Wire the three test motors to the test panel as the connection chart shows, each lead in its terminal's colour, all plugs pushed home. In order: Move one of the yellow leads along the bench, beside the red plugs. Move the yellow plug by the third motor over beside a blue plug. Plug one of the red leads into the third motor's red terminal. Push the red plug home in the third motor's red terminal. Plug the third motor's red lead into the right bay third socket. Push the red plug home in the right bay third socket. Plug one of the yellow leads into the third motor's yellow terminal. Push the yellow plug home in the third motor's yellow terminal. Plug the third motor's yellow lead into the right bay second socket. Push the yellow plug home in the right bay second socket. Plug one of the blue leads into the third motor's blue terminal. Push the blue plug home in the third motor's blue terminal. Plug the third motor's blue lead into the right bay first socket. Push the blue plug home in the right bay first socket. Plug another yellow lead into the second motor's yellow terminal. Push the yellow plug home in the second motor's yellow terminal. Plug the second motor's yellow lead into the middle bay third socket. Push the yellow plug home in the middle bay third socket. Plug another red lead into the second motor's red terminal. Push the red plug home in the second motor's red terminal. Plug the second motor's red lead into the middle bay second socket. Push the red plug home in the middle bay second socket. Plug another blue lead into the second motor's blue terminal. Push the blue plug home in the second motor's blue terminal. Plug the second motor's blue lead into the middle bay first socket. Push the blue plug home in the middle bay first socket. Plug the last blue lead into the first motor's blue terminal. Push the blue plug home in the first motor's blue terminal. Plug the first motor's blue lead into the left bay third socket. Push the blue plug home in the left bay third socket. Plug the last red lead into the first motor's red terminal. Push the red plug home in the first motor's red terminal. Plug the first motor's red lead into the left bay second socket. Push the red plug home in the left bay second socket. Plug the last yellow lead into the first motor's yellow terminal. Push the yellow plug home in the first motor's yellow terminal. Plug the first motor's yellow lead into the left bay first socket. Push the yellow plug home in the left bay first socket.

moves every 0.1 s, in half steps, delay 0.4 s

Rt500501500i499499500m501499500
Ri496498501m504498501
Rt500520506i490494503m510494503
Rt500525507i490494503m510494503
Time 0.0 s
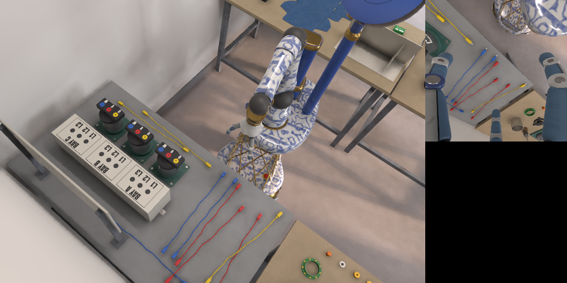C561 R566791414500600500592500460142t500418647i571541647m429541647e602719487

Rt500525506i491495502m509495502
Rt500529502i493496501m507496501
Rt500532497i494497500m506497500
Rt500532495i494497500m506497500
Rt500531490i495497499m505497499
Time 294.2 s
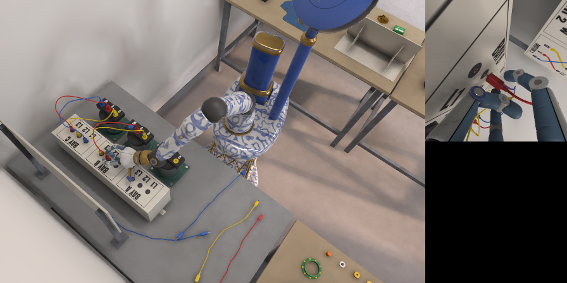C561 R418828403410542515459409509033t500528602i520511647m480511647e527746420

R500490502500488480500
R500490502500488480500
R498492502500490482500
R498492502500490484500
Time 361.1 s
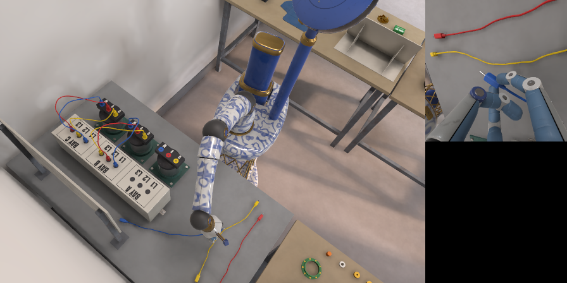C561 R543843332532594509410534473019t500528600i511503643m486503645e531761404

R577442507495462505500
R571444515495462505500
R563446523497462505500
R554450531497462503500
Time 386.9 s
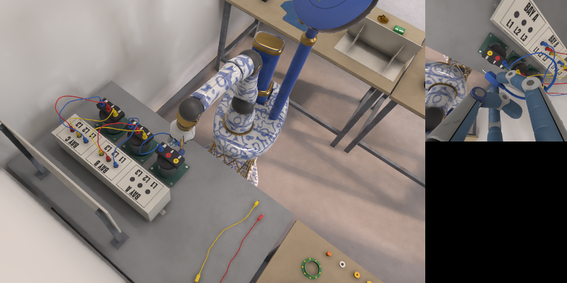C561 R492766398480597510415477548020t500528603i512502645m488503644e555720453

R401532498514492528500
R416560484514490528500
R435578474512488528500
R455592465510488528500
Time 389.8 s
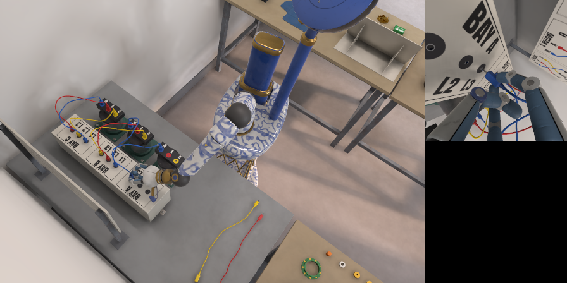C561 R448826381418554520449416517020t500528603i512502645m488503644e548743411

R500510500
R500514500
hold
R498502500
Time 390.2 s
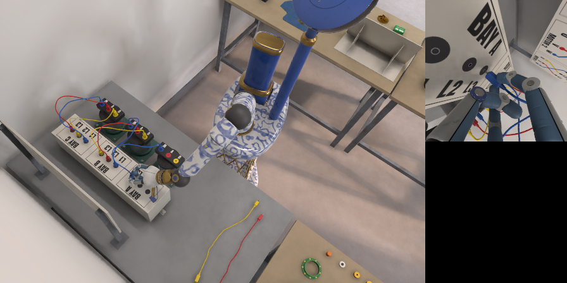C561 R448827381418554520449416517020t500528603i512503645m487504644e548744411

hold
hold
hold
Rt500499498i507504499m493504499
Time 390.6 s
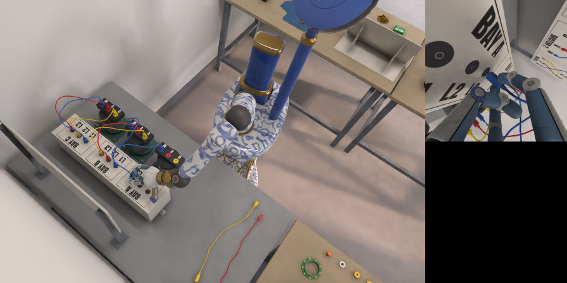C561 R448828381418554520449416517020t500528603i512504645m487505645e548744410

hold
Rt500500499i507504499m493504499
Ri508505500m492505500
Rt500501501i505504502m496504502
Rt500500501i502503502m499502502
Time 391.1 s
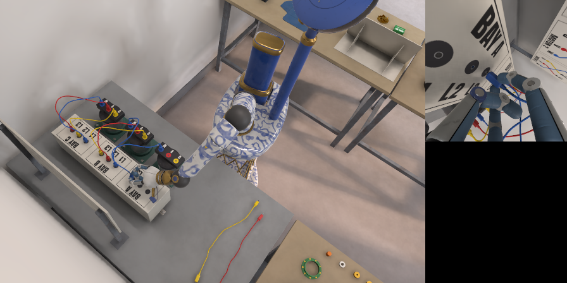C561 R448828381418554520449416517023t500528602i514505644m485506644e548744410

Rt500500501i499501502m502501502
hold
Ri498500501m502500501
hold
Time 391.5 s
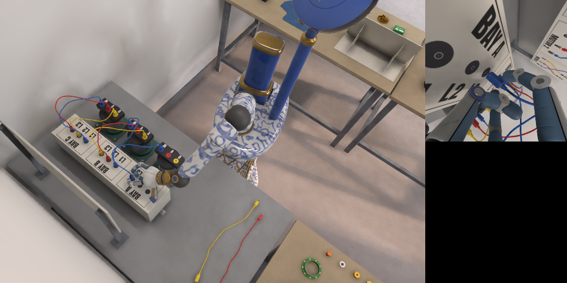C561 R448828382418554520449416517035t500528601i521510644m478510644e548744410

hold
R500496500499500494500
R498492500499500486500
R497488503498500482500
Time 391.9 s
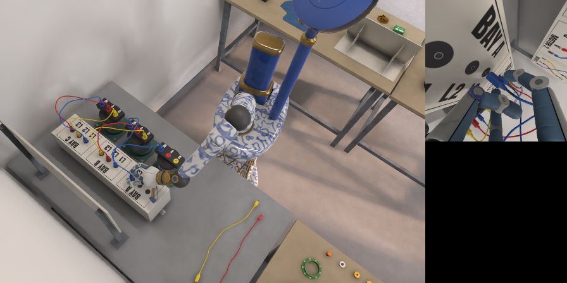C561 R448828382418554520449416517034t500528602i520511647m480511646e548744410

R496488501498500482500
R498490500498500482500
R498492500498500484500
R498494502
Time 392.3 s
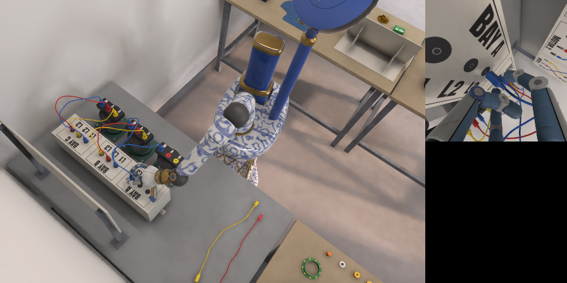C561 R448827382422559520444419518033t500528602i520511647m480511646e547743412

hold
hold
hold
Ri492495500m507496501
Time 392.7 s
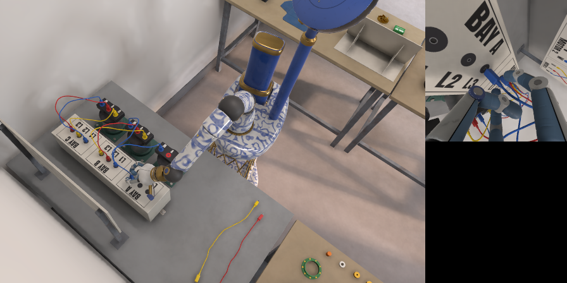C561 R448825382429568519435426519033t500528602i520511647m480511646e542740417

Ri485491493m515492493
Ri485491492m515492492
Ri485492491m515492491
Ri486492490m514492490
R502500500i486493490m514493490
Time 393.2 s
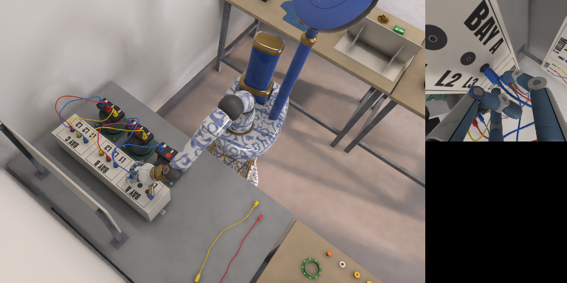C561 R448825382429568519435427519029t500528602i517510647m483510647e542740418

hold
Ri485495491m514495491
Rt500500498m514496491
Rt500499497
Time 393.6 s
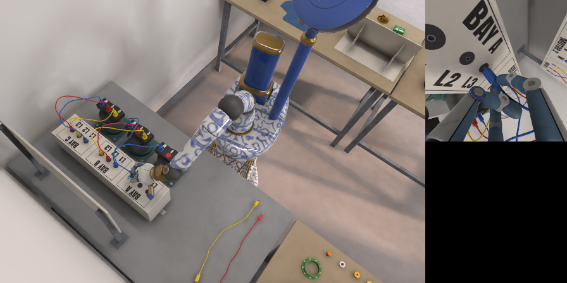C561 R447825382429568519435427519016t500528602i510503642m491503642e542740418

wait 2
R498508500
R496514501
R498522500
R500530500
R500530502t500501503
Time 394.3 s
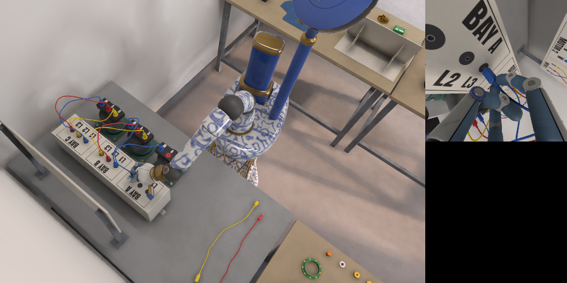C561 R447825382429568519435426519015t500527599i510503642m491503642e542740418

R500524502t500501502
R502522500t500500499
R502520498
R500510498
